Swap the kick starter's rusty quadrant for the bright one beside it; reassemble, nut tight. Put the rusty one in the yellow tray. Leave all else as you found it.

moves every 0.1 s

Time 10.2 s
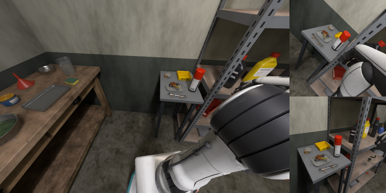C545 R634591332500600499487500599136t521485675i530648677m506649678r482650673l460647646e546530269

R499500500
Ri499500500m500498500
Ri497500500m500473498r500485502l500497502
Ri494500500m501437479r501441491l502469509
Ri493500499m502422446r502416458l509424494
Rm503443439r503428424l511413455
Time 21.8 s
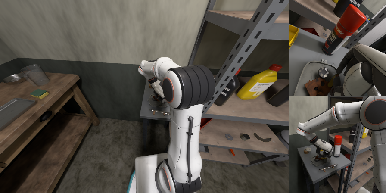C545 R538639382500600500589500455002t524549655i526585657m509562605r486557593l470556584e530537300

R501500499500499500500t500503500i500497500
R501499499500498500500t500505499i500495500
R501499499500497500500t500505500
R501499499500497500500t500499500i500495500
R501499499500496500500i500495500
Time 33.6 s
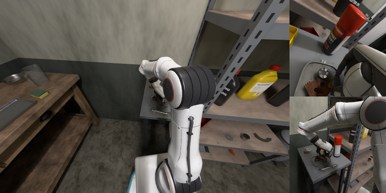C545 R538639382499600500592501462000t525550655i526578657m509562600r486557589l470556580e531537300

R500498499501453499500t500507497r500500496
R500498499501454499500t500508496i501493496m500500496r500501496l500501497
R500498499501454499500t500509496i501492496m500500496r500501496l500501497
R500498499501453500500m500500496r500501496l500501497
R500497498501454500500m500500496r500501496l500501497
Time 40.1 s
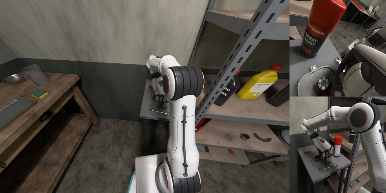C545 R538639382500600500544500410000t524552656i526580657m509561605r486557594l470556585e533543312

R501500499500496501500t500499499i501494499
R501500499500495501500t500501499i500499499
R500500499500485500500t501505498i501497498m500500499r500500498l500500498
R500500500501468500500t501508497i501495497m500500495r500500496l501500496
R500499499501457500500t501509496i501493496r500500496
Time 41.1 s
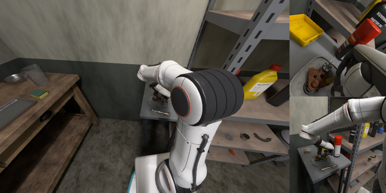C545 R538639383500600499599500512000t525551655i526579657m509562596r486557585l470557577e533533287

R501498499501453500500m500500496r500501496l500501497
R501498499501454500500m500500496r500501496l500501497
R501498499501456500500
R501497499502458500500m500501497r499502498l500501498
R501497499502463500500t500506497i501495497m500501499r500501499
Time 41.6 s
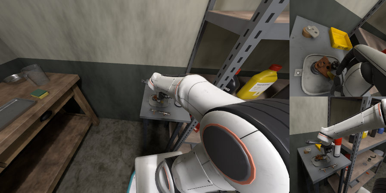C545 R537639383500600499558501582000t525551655i526579657m509562590r486559581l469559573e539530264

R502497499502477500500t500501499i500499499m500500501r500500501l500500501
R502497499502491501500t500499500i500501500
R501498499501504501500t500498500i500502500r500499501
R501500499500516501500t500497500i500503500
R500501500500531500500i499505500m500499504r500499503l501498503
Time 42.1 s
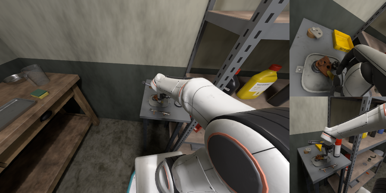C545 R538639382499600500560501580001t525549655i526581657m509562592r486558582l469559574e540530260

R500500501500542500500t499500500m500500508r500499506l501498504
R500500501499548500500m500500509r500498505l500499503
R501501500499550500500m500500503r500498504l500499502
R500501499498552500500t500501499m500500503r500500503l500500502
R500501499498552500500m500500503r500500503
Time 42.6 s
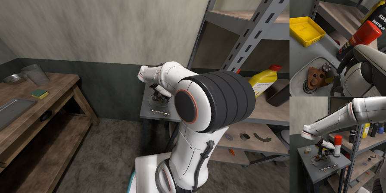C545 R538638382499600501600501500002t524549655i525585657m509561600r486556589l469556579e534532283

R500502499498553500500r500500503l501500502
R501502499498554501500m500500503r500500503l501500502
R501502499498553501500m499501503l500500502
R500501498498552501500r499501502l500500502
R500501499499535501500l500500502
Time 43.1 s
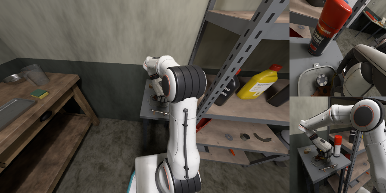C545 R538639382501600501556500417003t524549654i525585657m509562605r486556593l469556582e531541308

R501500499499514501500
Rm500500501l501499502
R500500499
hold
hold
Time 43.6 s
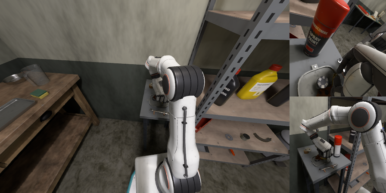C545 R538639382500600500551500414002t524549654i525585657m509561605r486557594l470556584e532543311

R500499499500505501500t500504500i501495499
R500499499501510501500i501494499
Rt500504500
R501499498500500500500t500498500i501495500
R501499498500497500500i501495500
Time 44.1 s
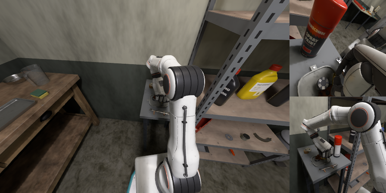C545 R538639382500600500545500411000t524551655i527579657m509561605r486557594l470556584e533543312

R501500499500492500500i500495500
R501500500500477500500t500503499i499499499
R500499500500461500500t501507497i501496496m500500496r500501497l500500497
R499499500501454499500t501511496i501492495m500499495r500500496l501500496
R500498499501453499500i502491495m500500495r500500496l501501496
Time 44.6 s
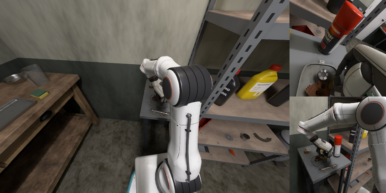C545 R538639382499600500587501451000t524551655i526579657m509561601r486557591l470556581e531538303

R500498499501453499500m500500495r500500496l501501496
R500498499501453499500t501511495m500500495r500501496l501501496
R500498500501452499500m500500496r500501496
R500498500501453499500m500500496r500501496l500501497
R500498499501453500500m500500496r500501496l500501497
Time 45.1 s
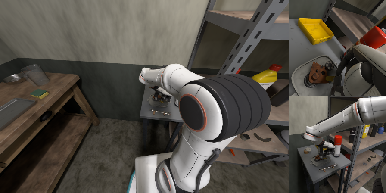C545 R538639383500600499593501537000t524551655i527578657m509561595r486558585l470558576e535531279

R500497499501454500500
R500497499502456500500m500501496r500501497l500501497
R501497499502459500500t501510495
R501497499502469500500t500504498i500496498m500500499r500500499l500500499
R501498499502483500500t500499500i500501500m500499502r500500502l500499502
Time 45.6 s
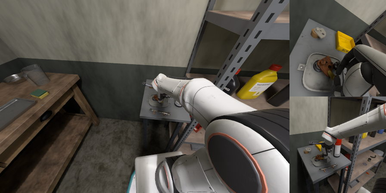C545 R537639383500600499547501588000t525551655i526579657m509562591r486558581l469558573e540530260

R501499499501498500500
R501499499501510500500t500498500i500502500
R500500499500524501500t500497500i500503500m500500501
R501500500500536501500i500505500m500500503r500499501l501500501
R501500501499543500500t500499500i499504500m500500507r500500504l501499505
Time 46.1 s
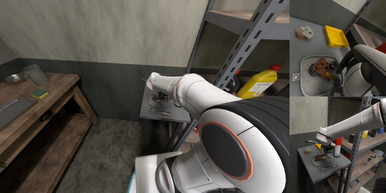C545 R538639383499600501577501564003t525548655i526583657m509561594r486558584l469558576e539530265

R500501500499546500500t500501500m500500509r500500505l501498506
R500501500499547500500m500500508r500500505l501499506
R500501499498547500500m500501505r499501505l501498504
R500501499498546500500m500500503r499500503l500500503
R500502499498547500500m500501502r500500503l500500502
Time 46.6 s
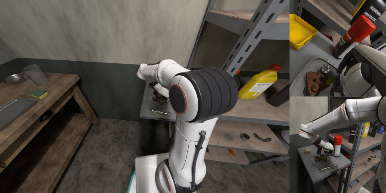C545 R538639382500600502598501481003t525549655i525585657m509561604r486558591l470555584e532533289

R500502499498546501500
R500502499498546501500m500501501r500499502
R501501499498547501500
R501501499498547502500t500501500i500499500
R501500499499533502500t500505500i501494500
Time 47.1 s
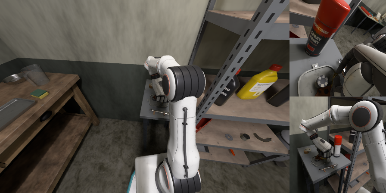C545 R538639382500600500549500413002t525549655i525584657m509562605r486557594l470556584e532542310

R501500499499514501500
Rt500505499i501494499
R500500499500498501500t499499499i500494499
R501500498500496501500t500501498i500498498
R500500498500495500500t500505497i501494497m500500497r500501497l501500498
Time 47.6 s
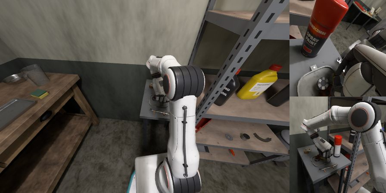C545 R538639382499600500547500412000t525550655i526578657m509562605r486557593l470556584e533543312

R500500500501484500500t501510495i502492495m500500495r500500496l501501496
R500499500501467500500t501511495r500500496
R500499499501456499500i501491495m500500495r500500496l501501496
R500499500500453499500m500500496r500500496l501501497
R500499500500453499500m500500496r500501496l501501497
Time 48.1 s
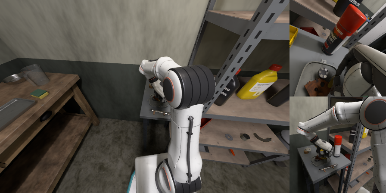C545 R538639382499600500592501462000t525551655i526579657m509562597r486557587l470557578e531537300

R500498500501453499500m500500496r500501496l500501497
R500498499501454500500m500500496r500501496l500500497
R500498499501454500500m500500496r500501496l500501497
R501498499501454499500m500500496r500501496l500501497
R501498499501453499500
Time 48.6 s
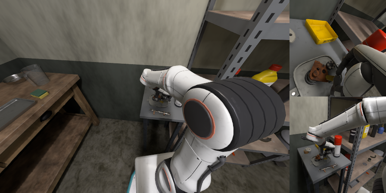C545 R538639383500600499588501547000t525551655i526579657m509562591r486559581l469559574e536530276

R501498499501455500500m500501497r499502498l500501498
R501498499502458500500
R501497499502466500500
R502495499502482500500
R502494499
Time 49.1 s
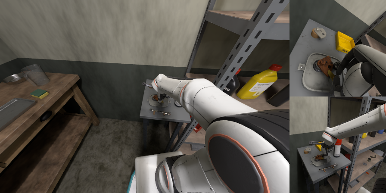C545 R537639383500600500548500588000t526551655i526579657m509563589r486560580l469560572e540530259

R501495499501500501500
hold
hold
R501499500500497500500t499506497i501494497
R501500500500496500500t500501500i500499500
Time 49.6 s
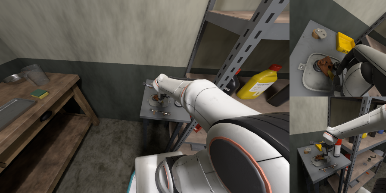C545 R537639383500600500547500588000t526551655i526579657m509563589r486560580l469560572e540530259

R501501500500503500500t500499500i500501500
R502501500500513500500t500498500i500502500
R501501500500527500500t500497500i500503500
R500500500500539500500t500497500i499504500
R500501500499545500500t499499500i499504500m500499506r500500504l501497503
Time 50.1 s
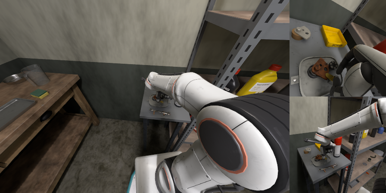C545 R538639383499600501581500559003t526548655i525582657m509563589r486560580l469560572e539530266

R500501500499546500500t499501500m500498510r500498505l500498504
R500502499498546500500m499499512r501496506l501497508
R500502499498547500500m500500505r500498508l500500505
R500502499498547500500t500501499m500500503l501499503
R500501499498547501500i500499499m500500503r500501505l500500502
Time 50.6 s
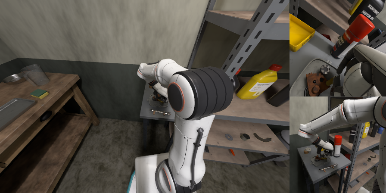C545 R538639383500600501597500476002t525549655i525585657m509561600r486557590l469557580e532534291

R500501498498547501500r500500503l500500502
R501501498498547501500m500500503r500500503l500500502
R501502498499546501500m500501503l501500502
R501501499499544501500t499502500i500498500l501499503
R500500499499529501500t500504500i501495500
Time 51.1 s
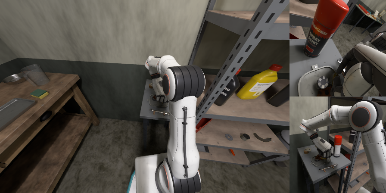C545 R538639382501600501547500411001t524550654i525584657m509562605r486557594l470556584e532542310

Rt500504500
R500500498500500501500t500499500i501495500
R501500498500497501500i500495500
R501500499500496501500i500495500
R500500499500493500500t500503499i500498499r500500499
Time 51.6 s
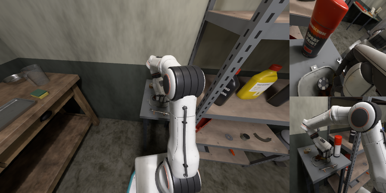C545 R538639382500600500548500412000t524550655i526578658m509562605r486557594l470556585e533543312

R500500500500479500500t501507497i501495496m500500496r500500496l501501497
R500500500500463500500t501511496i502492494l501501496
R500499499501455499500m500500495r500500496
R500498499501453499500i502490495m500500495r500500496l501501496
R500498499500453499500r500500496
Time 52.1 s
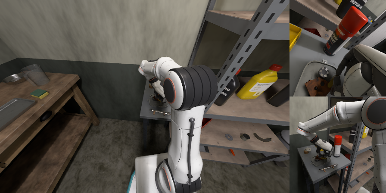C545 R538639383499600500594501466000t525551655i526579657m509562598r486557588l470557579e531536299

R501498499500454499500m500500496r500501496l501501497
R501498499501454499500m500500496r500501496l500501497
R501498499501454500500
R501498499501453500500t501511495m500500496r499501496l500501497
R501498499502453500500m500500496r499501496l500501497
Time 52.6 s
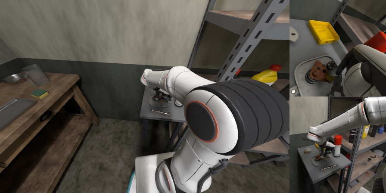C545 R538639383500600499585501552000t525550655i526578657m509562593r486558582l470559575e537530275

R501498498502456500500
R501498498502459500500m500501497r500502498l500501498
R502497499502470500500
R502496499
R502496499
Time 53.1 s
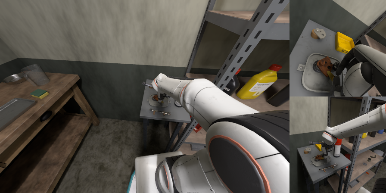C545 R538638383500600500548500587000t526551655i526578657m509563589r486560580l469560572e540530259

R502497500500500501500
hold
hold
hold
R501497499
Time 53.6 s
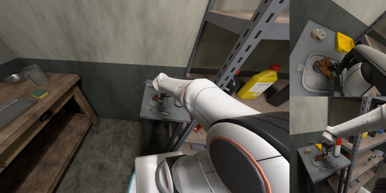C545 R538638383500600500548500588000t526551655i526578657m509563589r486560580l469560572e540530259

R501494499
R501493500
R500494500
R500496500
hold
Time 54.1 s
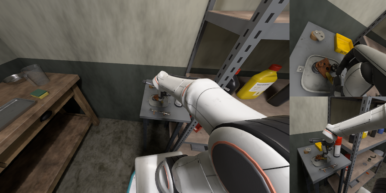C545 R538635383499600500548500588000t525551655i526578657m509563589r486560580l469560572e540530257

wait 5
R500500500
Rt500512494i501492495m500501500r499501499
hold
hold
R494501507500501500500
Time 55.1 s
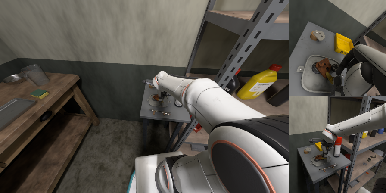C545 R537635383499600500549500587000t523551655i526579657m509564589r485561579l469560572e540530258

R487503516500502500500
R479505525500503500500
R473505531501504500500
R470506535501505500500
R468506537500505500500
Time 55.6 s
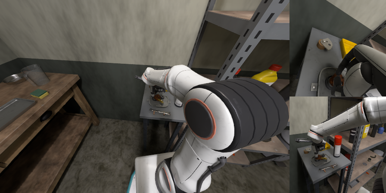C545 R526638397500600500554500584000t523551655i526579657m509564589r485561579l469560572e536530276

R468507537500505500500
R471509533501504500500
R480517523501503501500
R489525513501502501500
R497525505
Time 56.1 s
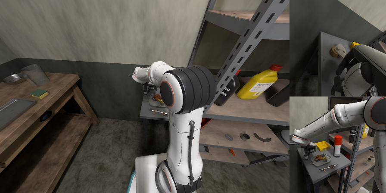C545 R512648413500600499560501580000t523551655i526579657m509564589r485561579l469560572e528536296

R500519500
R501512498
R501507498t502508496i501493497
Rt501503499i501498499
R502500499t500499500i500501500
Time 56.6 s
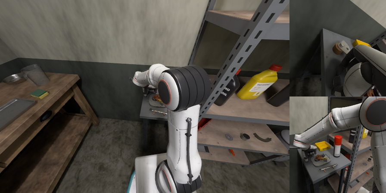C545 R512653413500600500560500580000t524551655i526579658m509564589r485561579l469560572e527537299

Rt500498500i500502500
Ri499503500
Rt500497500i499505500m500499502r500499502l500499502
Rt500499500m500499503
Ri500503500r500499502
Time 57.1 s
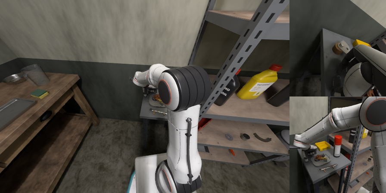C545 R512653413500600500560500580004t524549655i525584657m509563591r486560581l468559574e527537299

Ri500501500r500500501
hold
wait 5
R501488498
R503478496500502500500
R508476489500507500500m500499506r500499503l501498504
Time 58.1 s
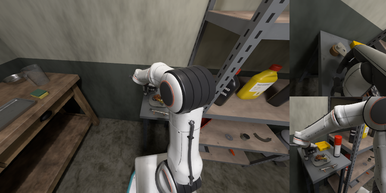C545 R513647411500600500562500578004t524549655i525584657m509563592r486559582l468559574e528536296

R514481481500512500500m499500508l501499504
R518485477500515500500t501500500m499499510r500498509l502496505
R520488476499516500500t501499500m500500507l501498505
R520490476499517500500i500500499m500499505r500499506l501499505
R520490475499517500500i500501499m500500503r500500503l500501504
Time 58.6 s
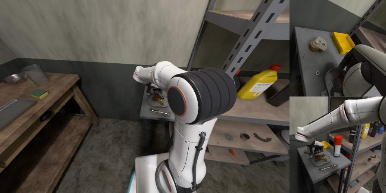C545 R523640399499600501582500557004t524548655i525585657m509562604r486557592l469556582e531533288

R520490475499517499500r500500503l501500503
R519489476499517499500t500499500
R519490476499517500500m500500501
R520490476499516500500i500501500
R520490476498516500500
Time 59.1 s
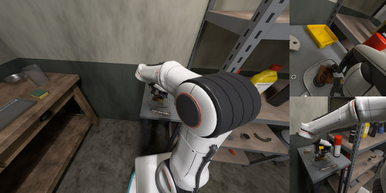C545 R533634387499600501596500529005t524547655i525586657m509562605r486557594l470555585e534531281

R518491478498515499500
R513494483499511499500
R509496489499508500500
R505498494
hold
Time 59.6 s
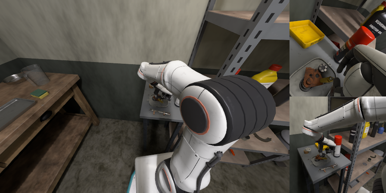C545 R538632380499600501599501514006t524547655i525587657m509562605r486557594l470555585e535531278

hold
R501499500
R501500500
R500506503
R499513506500500499500
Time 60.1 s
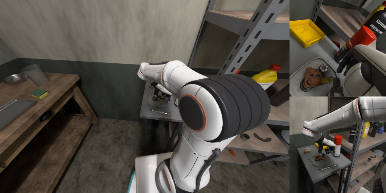C545 R538634381500600500599500514006t524547655i525587657m509562605r486557594l470555585e535531279

R500516505
R500516502
R501512500
R501508499
hold
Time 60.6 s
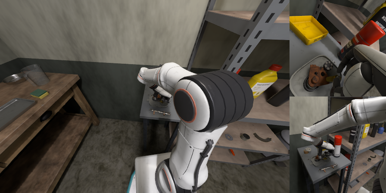C545 R538641382500600500599500514006t524547655i525587657m509562605r486557594l470555585e534532284

R500501499
hold
Rt500505500i500495500
R501499500
Rt500505500i500495500
Rt500499500i501495500
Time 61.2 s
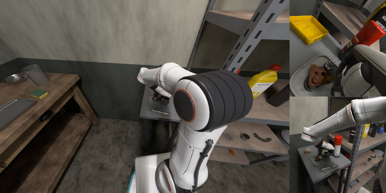C545 R538641383500600500599500514000t524550655i526582657m509561605r486557594l470555585e534532284

Rt500499499i500495500
Rt500501499i500498499
Rt501506497i501497497m500500497r500500497l500501497
Rt501509496i501495496m500499495r500500496l501500496
R500498499r500500496l501501496
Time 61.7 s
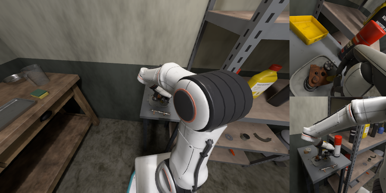C545 R538641382500600500599500514000t524549655i526581657m509561602r486557591l470556582e533532284

R500495499t501509496i501493496m500500495r500500496l501501496
R501490499m500500495r500500496l501501496
R501486499r500501496
R500485500m500500496r500501496l500501497
R500486499m500500496r500501496l500501497
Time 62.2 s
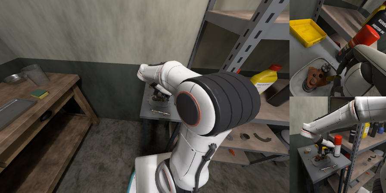C545 R538635382500600500599500514000t524549655i526581657m509561595r486558585l470558576e534531282

R501490499
Rm500501496r499501496l500501497
hold
hold
Rm500502498r500502499l500501499
R500499501
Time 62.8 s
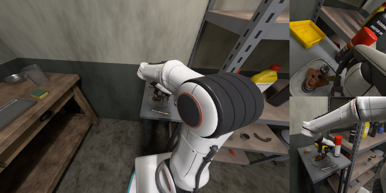C545 R538633382500600500599500514001t524549655i526581657m509562590r486559580l469559573e534531281

R498500509500498500500
R496502519500496501500r499502499
R494505531500494501500
R492505539501492501500
R490505544502491501500
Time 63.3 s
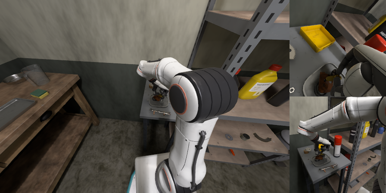C545 R535635395499600500597501523002t524549655i526581657m509564589r485561579l469560572e532534291

R490505546502491501500
R489506547502491501500
R490509545502491502500
R493517533503493502500
R497524518503496501500
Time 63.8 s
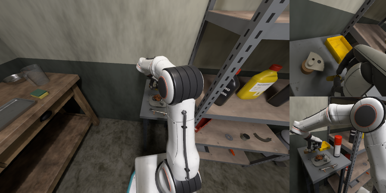C545 R529641419497600500593502538002t524549655i526581657m509564589r485561579l469560572e528541307

R499524506
R500520501
R500513499
R500507499t501507497i501494497
Rt500502499i500498499
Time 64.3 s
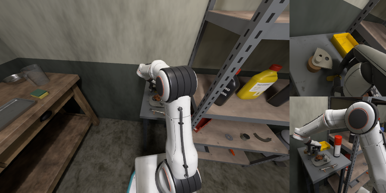C545 R529650421497600502592502539002t524549655i526581657m509564589r485561579l469560572e527543311

Rt500499500i500501500
R501500499t500498500i500502500
Rt500497500i500503500
Rt500497500i499505500m500499505r500498503l501498503
Rt500499500m500499508r501496505l500498504
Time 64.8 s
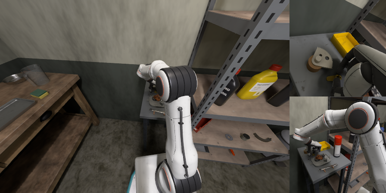C545 R529651421497600502592502539006t524547655i525584657m509564590r485561580l469559573e527543311

Rm500499508r500497509l501497508
Rm500500509r500499506l501499504
Rm500499507r500500504
Rm500498505r500500503l500500502
Rm499500503r500500503
